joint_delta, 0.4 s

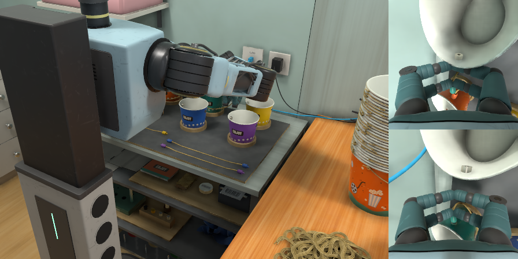R joints 68 18 -82 65 -135 61 50, 665 -93 76, 53 1 -85, -84 -10 -53, 0, tips 19 -4 110, 19 7 111, -19 7 110, -19 -7 110. L joints 80 16 -102 69 -129 59 -104, 653 82 84, 55 6 -83, -82 -10 -56, 0, tips 19 4 109, 19 -7 110, -19 -7 109, -19 7 109. Torso joints 646. Base. Camera -578 -630 707, 75 44 -50, 51 -86 1

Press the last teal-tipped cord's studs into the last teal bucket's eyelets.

R499498499500499501503500t500510491i500484486m500486488r500513488 L500498500498500501500500t500496498i500506496m500504497r500496497 B500500500
